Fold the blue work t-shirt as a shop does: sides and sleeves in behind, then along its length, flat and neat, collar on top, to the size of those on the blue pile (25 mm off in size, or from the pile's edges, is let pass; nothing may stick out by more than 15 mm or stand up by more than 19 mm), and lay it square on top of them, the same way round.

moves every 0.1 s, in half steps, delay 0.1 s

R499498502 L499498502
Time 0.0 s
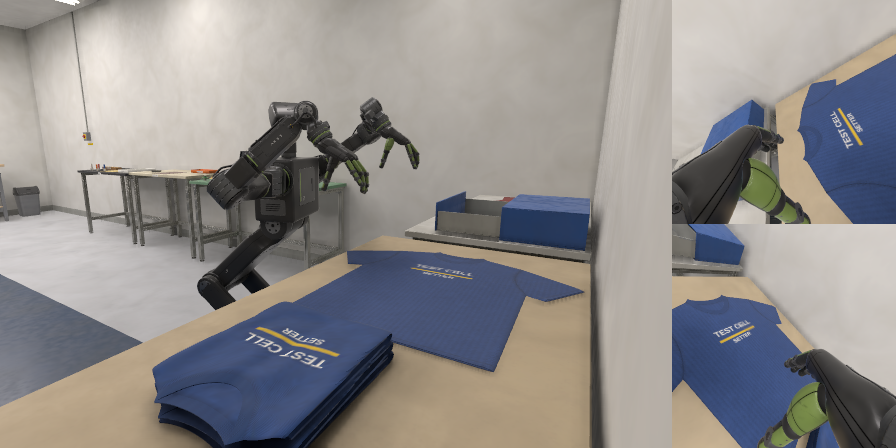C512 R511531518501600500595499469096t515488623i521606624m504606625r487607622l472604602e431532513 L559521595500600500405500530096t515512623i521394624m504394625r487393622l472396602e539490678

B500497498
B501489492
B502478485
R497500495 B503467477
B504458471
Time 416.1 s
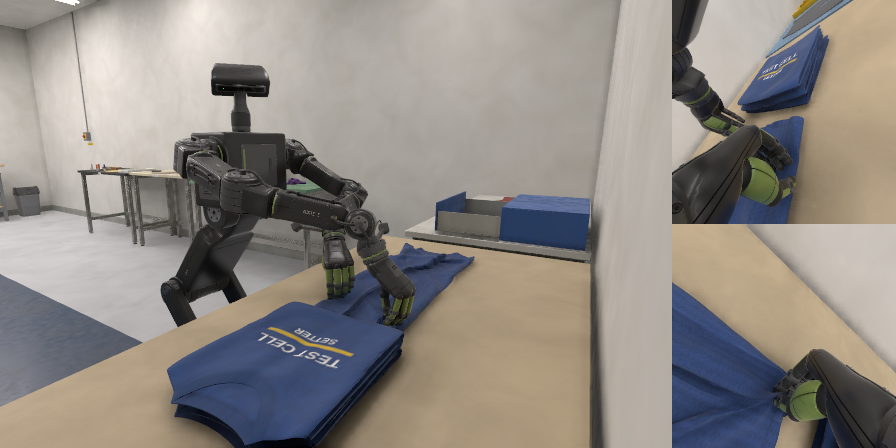C512 R537596451486599507587516454000t514540624i521553627m504553625r487553622l471555610e448530475 L503598489501600491486509599014t515468624i521439625m504439625r488438622l473436609e518549592

R491500506500500498500t501481500i499515498m501516500r500516500
R491500506500500498500t500482501i499518498m501516500r501508499l501508499
R491500506500500498500t500493500i500514498m501511500r501507499l501505499 Lt500501500
R491498506500500498500t500499500i500511499m500510500r501507499 L499502504m499500501
R491500506500500498500m500506501r500505500 L497502505
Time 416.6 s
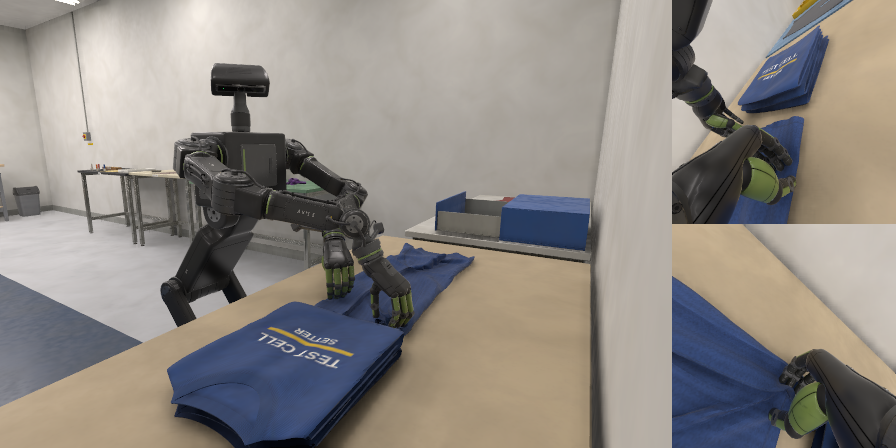C512 R535596452488599507588514454038t515521624i521574624m505573624r488571621l472572609e445530472 L503598489501600491486509599014t515467625i521439625m504439625r488438622l473436609e518549592

R493500506500500498500t500505500i500506501m500505501r499500500 L495502505
R493498506t501514498i500496501m500498501 L493502506
R493500506498500499500t502524494i500488500m500494500r500498500 L492502508m500499500
Rt503529489i500482498m500490498 L490502509e502498501
Rt501518493i500488498r500497500l500498500 L488500509
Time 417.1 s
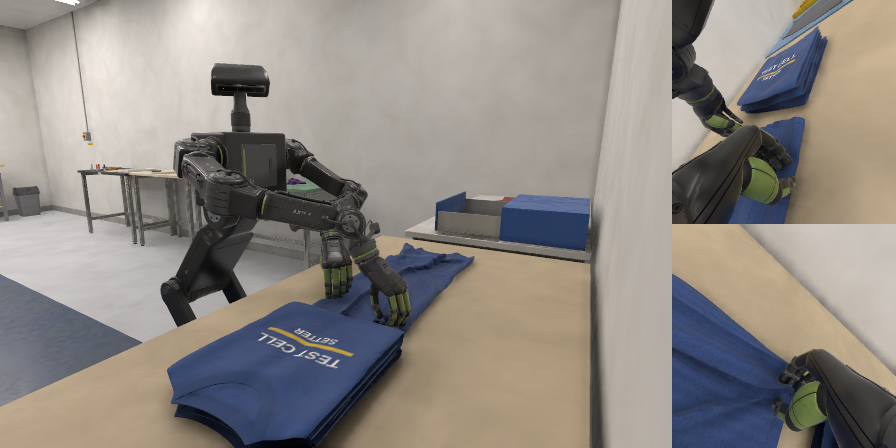C512 R534596452490599505588511454009t517545619i521568624m504570624r487572621l472574609e442530470 L501598490502600491486509599014t515468625i521439625m503439625r488438622l473436609e518549592

R497498503t498478506i500504502m499501502r500500501l500501500 L488500509m501499500
Rt497468509i500508503m499504503r500501500l500501500 L486500510m501500500
Rt498471506i500508502m500505503r500502500 L487500507
Rt499490501i500506501 L487500507i499501500
Rt500500499m500503501 L487500507
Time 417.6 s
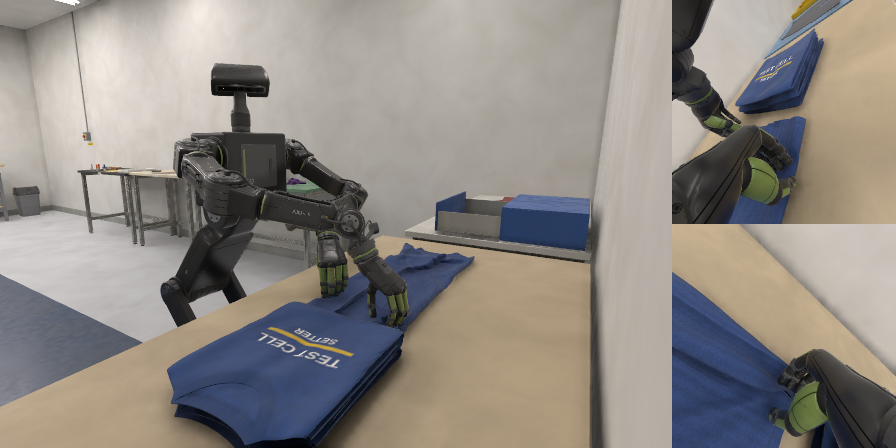C512 R533596452490599505588512454037t515519625i521572626m504571626r487572621l472574609e442530470 L498598491502600491486509599014t515468625i521439625m504438625r488438622l473436609e518549593

L489500507
Rt500502500 L491500506
Ri501501500m500503500 L493500506i501500500
hold
hold
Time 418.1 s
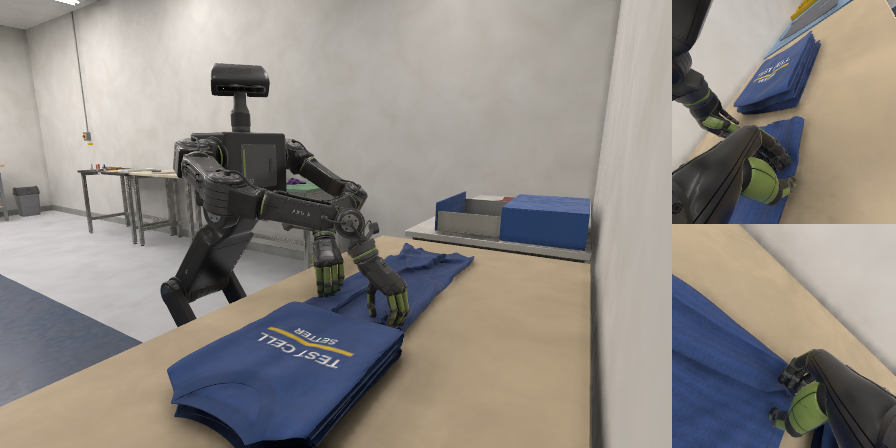C512 R533596452490599505588511454036t515522624i521573626m504572625r487572621l472574609e442530470 L496598492502600491486509599014t515468625i521439626m504439625r488438622l473436609e518550593

Ri500500499
hold
Rm500501501
Ri500499500 Lm499500500
Li500499499
hold
Rt500502500m500500501r500499500l500499500
Rt500505500i500496500m500495500r500495500l500495500
R500500502500500498500t500505500m500495500
